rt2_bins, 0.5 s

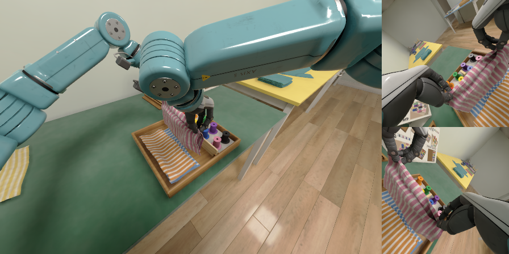R 505 -21 944, 0 0 -100, 75 -67 0, 0, tips 18 39 124, 22 53 123, 4 47 117. L 655 95 968, 0 0 -100, -47 88 0, 0, tips 17 -42 123, 22 -54 124, 5 -46 117. Base. Head 0 42. Camera 230 1 1198, 74 0 -67, 0 -100 0

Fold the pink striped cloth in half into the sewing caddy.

0 142 114 102 128 128 129 255 128 128 128 128 128 128 128 128 128 141 114 112 128 127 130 255 128 128 128 128 128 128 128 128 128 128 128 128 128 128
